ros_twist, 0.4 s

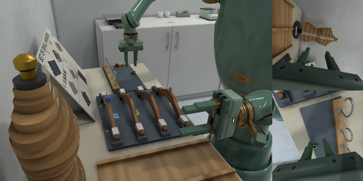R 291 -487 85, 0 0 -100, 93 -36 0, 33. L 540 78 189, 93 -36 0, 0 0 100, 52. Base. Camera 869 322 487, -53 -70 -49, -80 60 0

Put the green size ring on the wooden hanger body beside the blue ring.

right_twist: {linear: {x: -0.091, y: -0.079, z: -0.074}, angular: {x: 0.00, y: 0.00, z: 0.00}}
right_gripper: {position: 0.033}
left_twist: {linear: {x: 0.000, y: 0.000, z: 0.000}, angular: {x: 0.00, y: 0.00, z: 0.00}}
left_gripper: {position: 0.052}
cmd_vel: {linear: {x: 0.000, y: 0.000}, angular: {z: 0.000}}
